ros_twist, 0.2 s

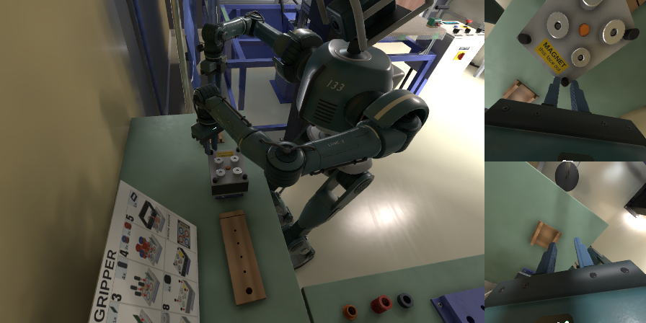R 317 -370 182, -1 1 -100, -85 -52 0, 34. L 440 -85 129, -1 -1 -100, 92 39 -1, 21. Base. Camera 620 505 728, -31 -61 -73, -91 41 4

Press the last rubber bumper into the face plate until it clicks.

right_twist: {linear: {x: 0.000, y: 0.000, z: 0.000}, angular: {x: 0.00, y: 0.00, z: 0.00}}
right_gripper: {position: 0.034}
left_twist: {linear: {x: -0.025, y: 0.109, z: 0.084}, angular: {x: 0.00, y: 0.00, z: 0.00}}
left_gripper: {position: 0.029}
cmd_vel: {linear: {x: 0.000, y: 0.000}, angular: {z: 0.00}}
